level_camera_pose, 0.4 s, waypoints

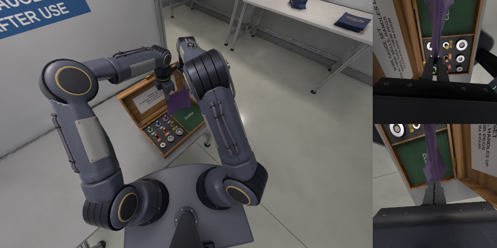R 1 530 548, 0 100 0, -56 0 83, 2. L -102 531 478, 0 100 0, 56 0 -83, 7. Base. Head -9 60. Camera 779, 0 87 50, 100 0 0
R500633387500600500444500583002 L474633369500600500556500417007 B500500500 E500500

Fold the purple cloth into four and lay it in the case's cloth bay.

R504642401500600500432500573000 L481642379500600500568500427005
